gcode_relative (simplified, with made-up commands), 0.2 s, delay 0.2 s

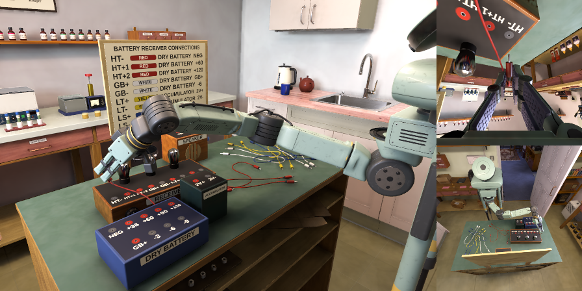R 731 581 155, 65 32 -69, -44 90 0, 11. Base. Camera 26 837 482, 68 -64 -35, -68 -73 1

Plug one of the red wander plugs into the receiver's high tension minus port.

G91 G1 X-0.6 Y-0.3 Z-2.1 A0.0 B0.0 C0.0 S8.7
